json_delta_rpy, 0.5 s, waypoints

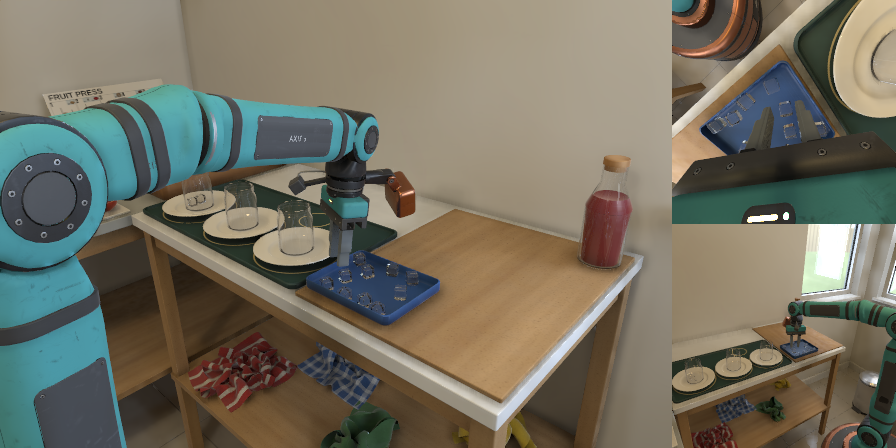R 604 72 72, -10 7 -99, 52 86 0, 31. Camera -60 -451 500, 72 57 -40, 61 -79 -4

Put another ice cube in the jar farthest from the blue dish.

{"arm": {"position": {"x": 0.2, "y": -0.3, "z": -30.3}, "rotation": {"roll": 0.0, "pitch": 0.1, "yaw": 0.8}}}
